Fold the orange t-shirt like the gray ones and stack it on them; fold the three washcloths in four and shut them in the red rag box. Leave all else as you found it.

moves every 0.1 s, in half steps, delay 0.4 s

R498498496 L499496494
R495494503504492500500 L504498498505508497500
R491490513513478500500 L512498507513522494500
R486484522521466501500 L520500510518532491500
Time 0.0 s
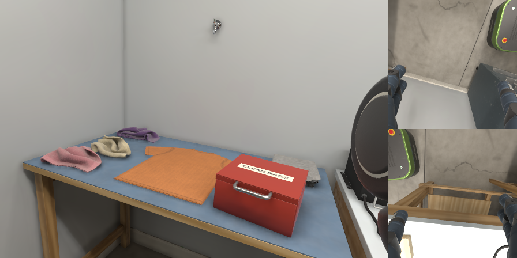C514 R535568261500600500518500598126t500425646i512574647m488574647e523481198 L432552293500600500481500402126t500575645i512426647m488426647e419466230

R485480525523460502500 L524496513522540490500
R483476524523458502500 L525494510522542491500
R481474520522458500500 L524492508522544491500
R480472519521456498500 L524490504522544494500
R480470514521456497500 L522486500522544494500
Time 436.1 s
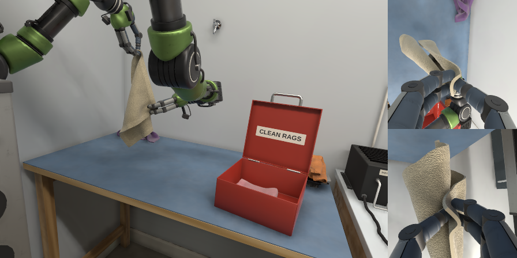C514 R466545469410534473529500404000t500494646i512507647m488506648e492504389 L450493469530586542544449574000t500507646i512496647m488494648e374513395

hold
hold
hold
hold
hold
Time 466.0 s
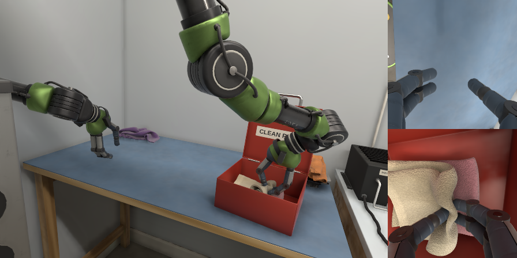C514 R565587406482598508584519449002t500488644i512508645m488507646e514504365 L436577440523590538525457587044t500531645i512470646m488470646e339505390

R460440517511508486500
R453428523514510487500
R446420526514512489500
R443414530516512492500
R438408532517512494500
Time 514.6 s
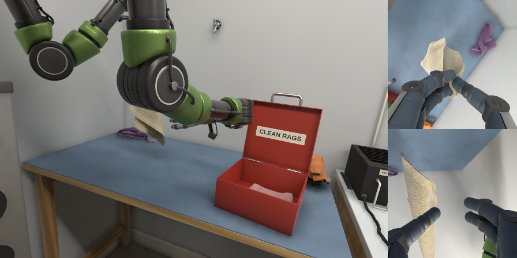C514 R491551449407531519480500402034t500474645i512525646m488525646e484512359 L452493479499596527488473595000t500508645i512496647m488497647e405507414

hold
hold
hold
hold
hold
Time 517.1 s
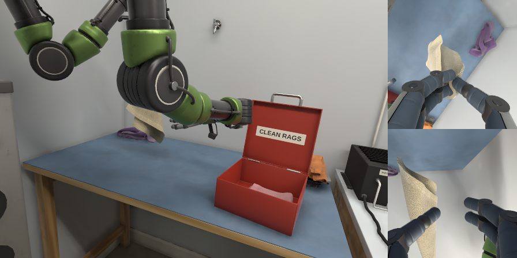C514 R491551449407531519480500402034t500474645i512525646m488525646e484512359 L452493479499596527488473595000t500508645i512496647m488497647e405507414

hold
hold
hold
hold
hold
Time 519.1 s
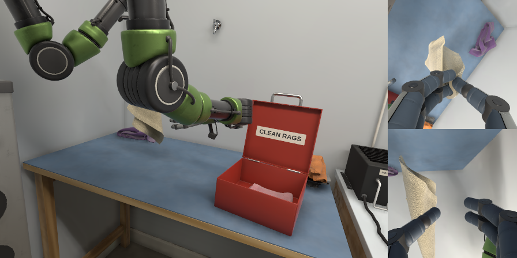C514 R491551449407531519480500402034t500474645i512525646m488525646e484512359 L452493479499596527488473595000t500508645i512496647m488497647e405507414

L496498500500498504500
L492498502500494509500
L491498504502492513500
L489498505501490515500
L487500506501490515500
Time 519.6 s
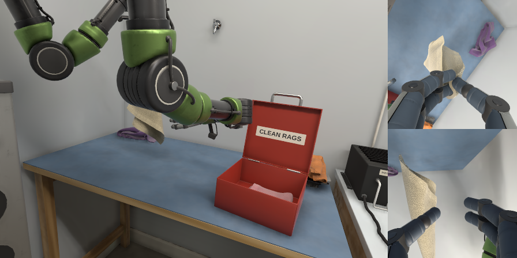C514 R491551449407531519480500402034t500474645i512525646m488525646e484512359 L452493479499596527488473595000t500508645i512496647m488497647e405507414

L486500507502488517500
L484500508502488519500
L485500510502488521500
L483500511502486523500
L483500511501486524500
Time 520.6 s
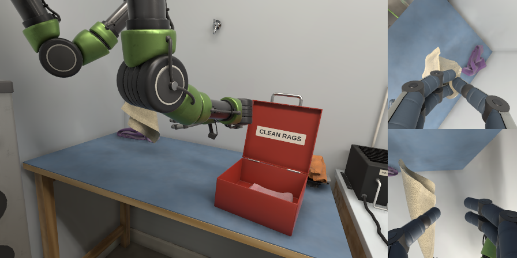C514 R491551449407531519480500402034t500474645i512525646m488525646e484512359 L447494482471592526481468593000t500508645i512496647m488497647e411504417

L479500512502482528500
L479502512502484528500
L479502512501484526500
L481502511503484525500
L481500511502484523500
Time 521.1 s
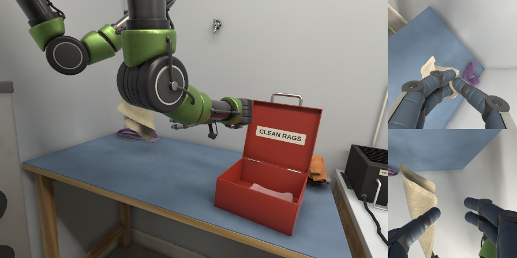C514 R491551449407531519480500402034t500474645i512525646m488525646e484512359 L443494485452585523477463590000t500507645i512496647m488497647e414502419

L483500511502486523500
L483500511502486523500
L483502511502486521500
L483500511502486521500
L485500510501488520500
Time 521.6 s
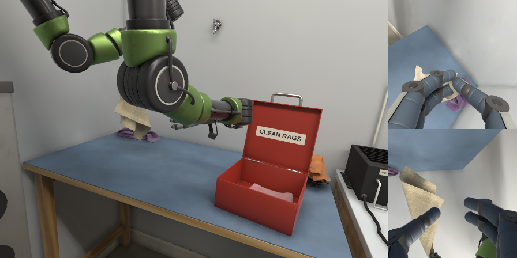C514 R491551449407531519480500402034t500474645i512525646m488525646e484512358 L439494488435574518474457587000t500507645i512496647m488497647e416501421

L486500507502490517500
L487502506501492515500
L487500506502492513500
hold
hold
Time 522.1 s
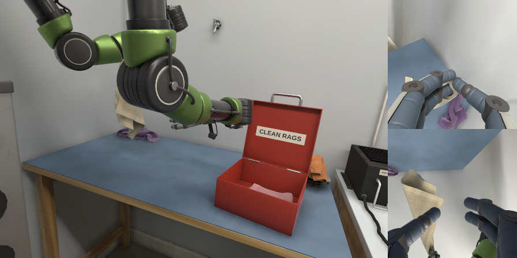C514 R491551449407531519480500402034t500474645i512525646m488525646e484512358 L436494490424563512473452584000t500507645i512496647m488497647e417499424

hold
hold
hold
hold
hold
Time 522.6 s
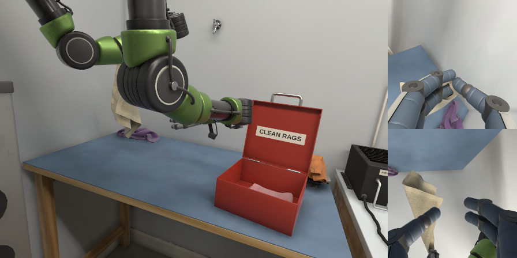C514 R491551449407531519480500402034t500474645i512525646m488525646e484512358 L435494491419558509473450582000t500507645i512496647m488497647e417499425

L495500498
hold
hold
hold
L497498499
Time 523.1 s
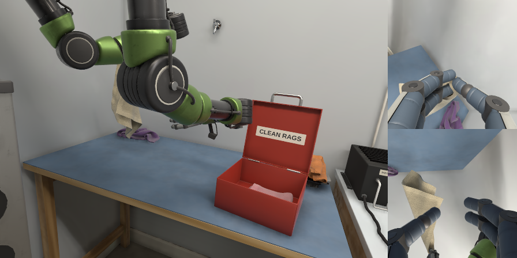C514 R491551449407531519480500402034t500474645i512525646m488525646e484512358 L435494491419558509473450582000t500507645i512496647m488497647e417499425

hold
hold
hold
hold
hold
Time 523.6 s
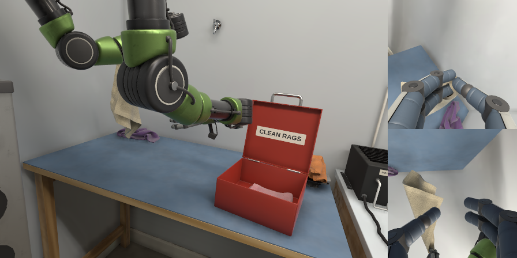C514 R491551449407531519480500402034t500474645i512525646m488525646e484512358 L435494491419558509473450582000t500507645i512496647m488497647e417499425

hold
hold
hold
hold
hold
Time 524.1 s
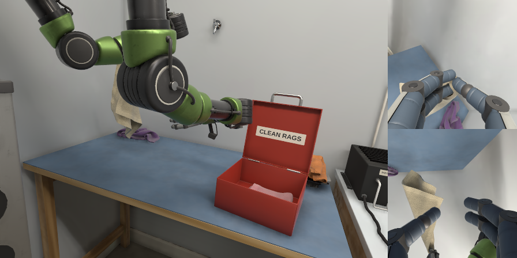C514 R491551449407531519480500402034t500474645i512525646m488525646e484512358 L435494491419558509473450582000t500507645i512496647m488497647e417499425

hold
hold
hold
hold
hold
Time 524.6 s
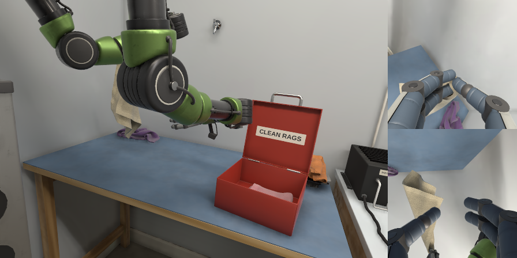C514 R491551449407531519480500402034t500474645i512525646m488525646e484512358 L435494491419558509473450582000t500507645i512496647m488497647e417499425

R493500503502502499500 L496500502496498502500
R488500508503502501500 L496502506494498505500
R482500513505504502500 L496502511490496507500
R479502517505506502500 L496502515488496508500
R477502520507506501500 L495502518486496509500
R474502524508508503500 L494504519484496508500
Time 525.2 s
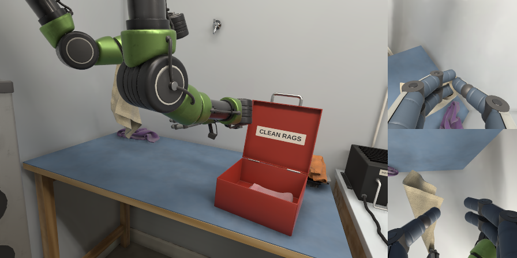C514 R490551450407530520479500402034t500474645i512525646m488525646e483513358 L435494491418557508473451583000t500507645i512496647m488497647e418498425

R472502525508508503500 L494504521482496509500
R470502526508508503500 L493504521483496511500
R469502528508508503500 L493504523481496511500
R467504529509510505500 L493504523481494511500
R466504530511510504500 L494506525479494512500
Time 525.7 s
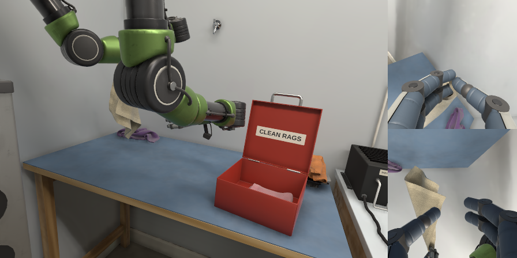C514 R486552454407528525475505403034t500474645i512525646m488525646e482513358 L434495495415553500474458587000t500507645i512496647m488497647e420496429

R465504528511510504500 L494506525481494511500
R467502527510510502500 L493506523481494511500
R468504526508510503500 L493504523481496511500
R470504526508510503500 L493504521480496510500
R472504525508508503500 L494504521482496509500
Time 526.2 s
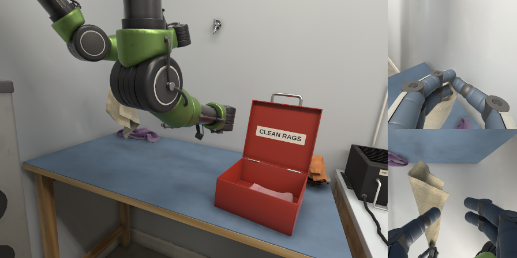C514 R480553461408524533469510405034t500474645i512525646m488525646e481513357 L433496500411544490473467591000t500507645i512496647m488497647e422492435

R474502524508508503500 L494504519484496508500
R475502521506506504500 L494504516486496509500
R477502518505506502500 L494502514488496508500
R481500516505506502500 L495502512490496507500
L497500508493498503500
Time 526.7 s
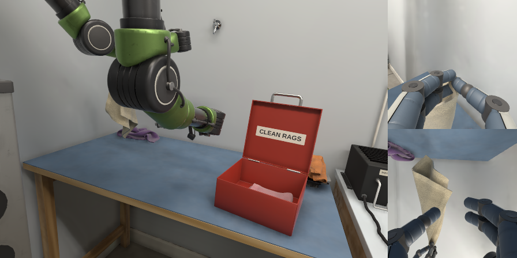C514 R474554466410520539463515408034t500474645i512525646m488525646e480513357 L432497504409536482472477593000t500507645i512496647m488497647e424487440

R491500504
hold
hold
hold
R499498498
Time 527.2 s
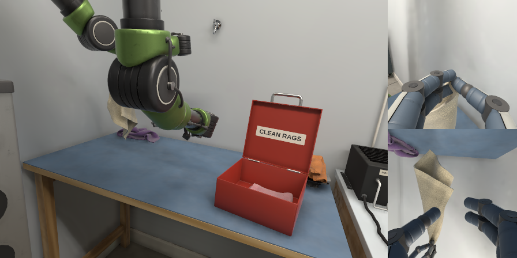C514 R471554470411517543460517410034t500474645i512525646m488525646e480513358 L432498507408531477471482594000t500507645i512496647m488497647e426484443

hold
L496498497
hold
hold
hold
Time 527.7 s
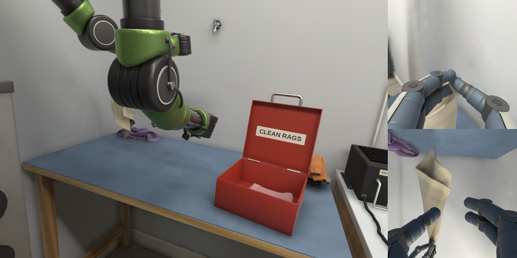C514 R471554470411517543460517410034t500474645i512525646m488525646e480513358 L432498507408531477471483594000t500507645i512496647m488497647e426484443

hold
hold
hold
hold
hold
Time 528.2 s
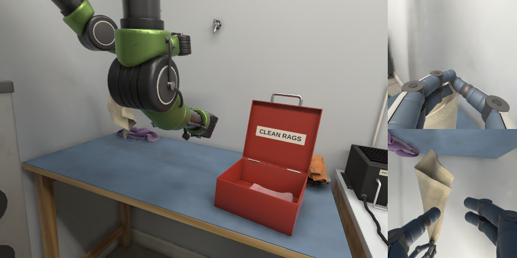C514 R471554470411517543460517410034t500474645i512525646m488525646e480513358 L432497507408531477471483594000t500507645i512496647m488497647e426484443

hold
hold
hold
hold
hold
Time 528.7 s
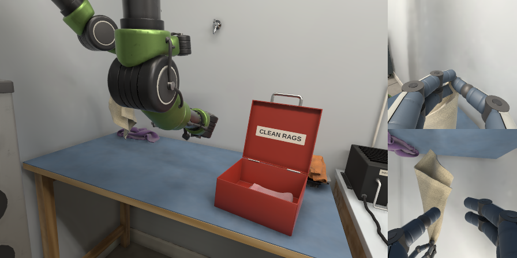C514 R471554470411517543460517410034t500474645i512525646m488525646e480513358 L432497507408531477471483594000t500507645i512496647m488497647e426484443

hold
hold
hold
hold
hold
hold
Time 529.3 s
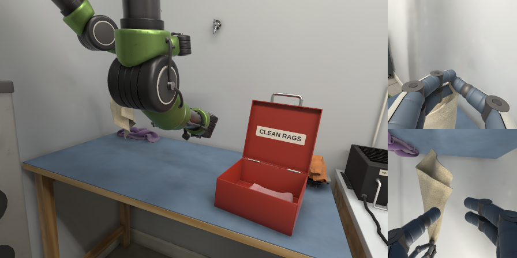C514 R471554470411517543460517410034t500474645i512525646m488525646e480513358 L432497507408531477471483594000t500507645i512496647m488497647e426484443

hold
hold
hold
hold
hold
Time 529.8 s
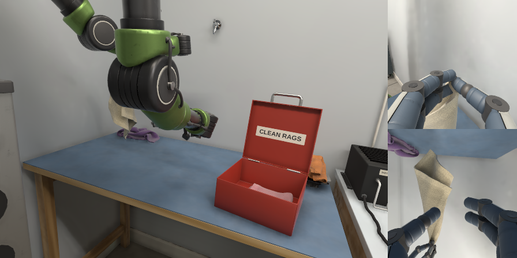C514 R471554470411517543460517410034t500474645i512525646m488525646e480513358 L432497507408531477471483594000t500507645i512496647m488497647e426484443

hold
hold
hold
hold
hold
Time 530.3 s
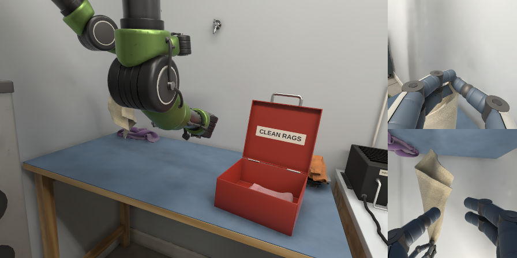C514 R471554470411517543460517410034t500474645i512525646m488525646e480513358 L432497507408531477471483594000t500507645i512496647m488497647e426484443

hold
hold
hold
hold
hold
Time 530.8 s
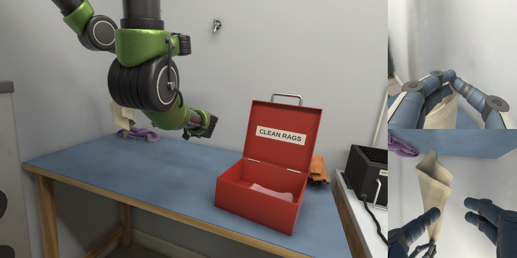C514 R471554470411517543460517410034t500474645i512525646m488525646e480513358 L432497507408531477471483594000t500507645i512496647m488497647e426484443

hold
hold
hold
hold
Rt500499500i500501500m500501500
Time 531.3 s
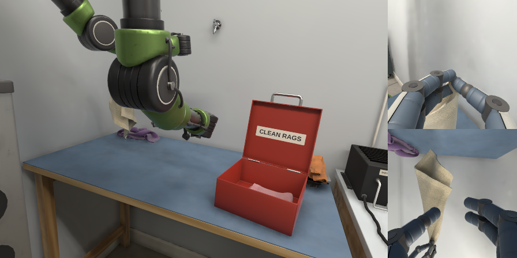C514 R471554470411517543460517410034t500474645i512525646m488525646e480513358 L432497507408531477471483594000t500507645i512496647m488497647e426484443

R496500502500502500500
R495502503499504498500
R492504506496508497500
R489506510496512495500
R488510512493516495500
R487512515492522493500
R486514518489526492500
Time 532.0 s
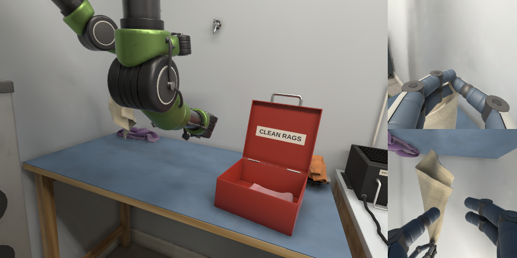C514 R471554470412518544459517410035t500473645i512526646m488526646e480513357 L432497507408531477471483594000t500507645i512496647m488497647e426484443

R486516516489528492500
R486514516489530492500
R488512512488530490500
R489510510488530490500
R491508509490530489500
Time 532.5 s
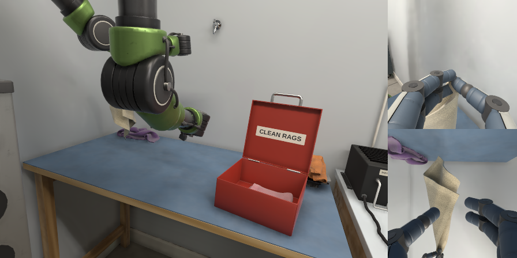C514 R469557474419524554448514416036t500473645i512526646m488526646e478513352 L432497507408531477471483594000t500507645i512496647m488497647e426484443

R490506507491530491500
R492504506493530490500
R491502504493528490500
R489502505493528490500
R487498506493528490500
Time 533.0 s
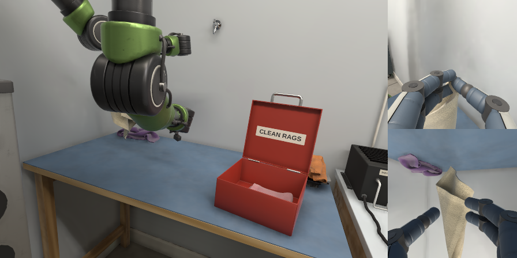C514 R467560477434533567433512427036t500473645i512526646m488526646e476513346 L432497507408531477471483594000t500507645i512496647m488497647e426484443

R484496503494528492500
R481492502496526491500
R479490502496524491500
R474488501496524491500
R471486501497524493500
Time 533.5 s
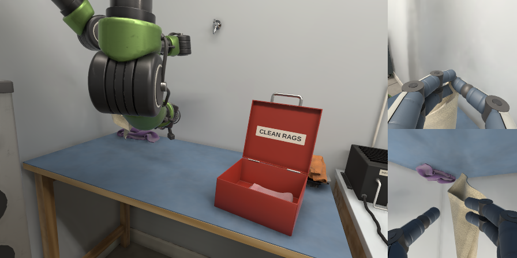C514 R466560478450541576420513441036t500473645i512526646m488526646e477513343 L432497507408531477471483594000t500507645i512496647m488497647e426484443

R466486499497524493500
R462484499497522493500
R456482497497522495500
R451480495499520494500
R446478490499520494500
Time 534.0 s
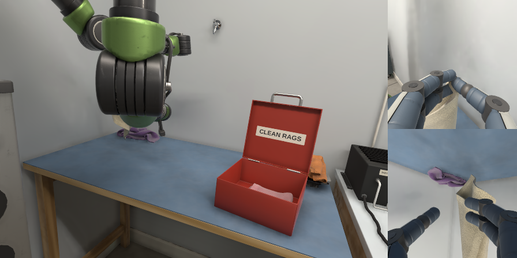C514 R462559479467546582412516455036t500473645i512526646m488526646e479513343 L432497507408531477471483594000t500507645i512496647m488497647e426484443

R442476486499520494500
R438476481497520495500
R435476476498518496500
R433476472498516496500
R438478468499516498500
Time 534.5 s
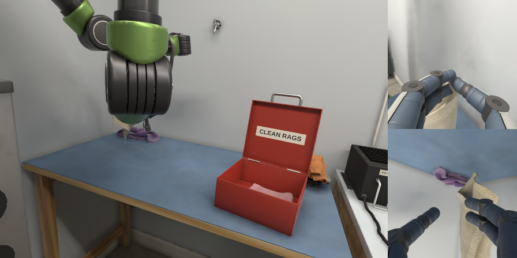C514 R453555479481548586407520469036t500473645i512526646m488526646e479513348 L432497507408531477471483594000t500507645i512496647m488497647e426484443

R446480471499514498500
R454482474499512498500
R465486479
R477490485
R488496490500502500500
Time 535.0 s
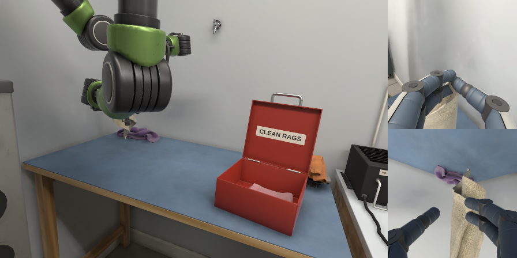C514 R441551474493549587404522480036t500473645i512526646m488526646e477513353 L432497507408531477471483594000t500507645i512496647m488497647e426484443

R495498494500502500500
hold
hold
hold
R494498505t500503500i500497500m500497500
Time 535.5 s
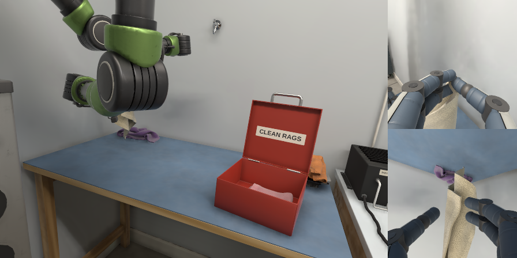C514 R436549471498550587404522485036t500473645i512526646m488526646e475513354 L432497507408531477471483594000t500507645i512496647m488497647e426484443

R491500513502502499500t500504499i500497499
R488500521t500502500i500498500
R485502525504504498500t500504499i500496499m500497499
R485502529503504496500t500510497i500492498m500492498
R484506532503506496500t500501500i500499500m500498500
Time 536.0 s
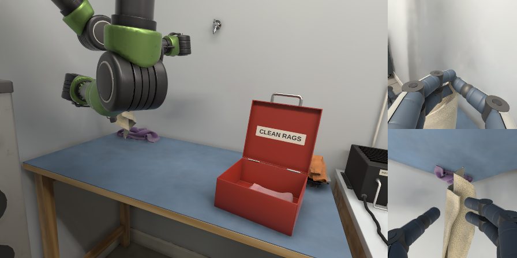C514 R435549471498550587404522485032t500475645i512524646m488524646e474513355 L432497507408531477471483594000t500507645i512496647m488497647e426484443

R484506535503506496500t500497501i500502501m500502501
R484506536505506497500
R487508537505506497500
R490510538505506497500
R492510537503506496500
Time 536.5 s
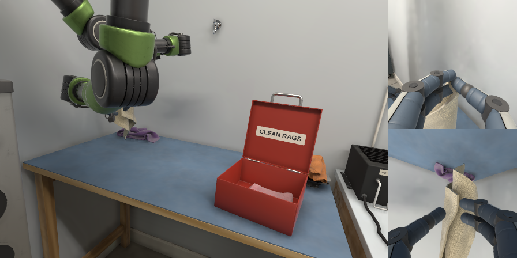C514 R432550478502548588404524489024t500479644i512520646m488520646e469512362 L432497507408531477471483594000t500507645i512496647m488497647e426484443

R493510537503506496500
R495512536
R497512535
R500514531502502499500
R501514529
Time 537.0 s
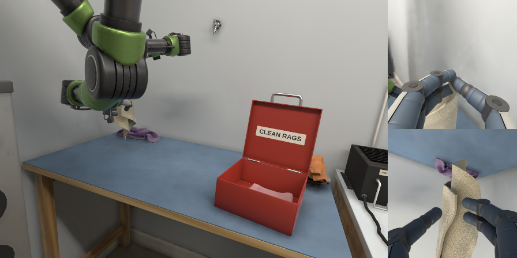C514 R430552485507545589404527494029t500477645i512522646m488523646e462510370 L432497507408531477471483594000t500507645i512496647m488497647e426484443

R501512524
R501512520
R502506513
hold
hold
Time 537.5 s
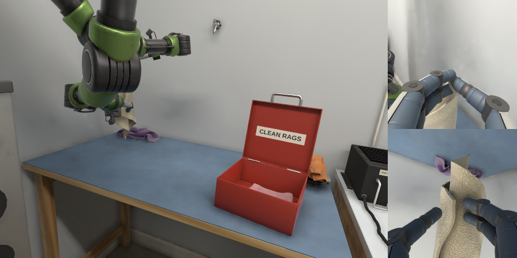C514 R430555492509544589404528496029t500477645i512522646m488523646e458508376 L432498507408531477471483594000t500507645i512496647m488497647e426484443

hold
R499498498
hold
hold
hold
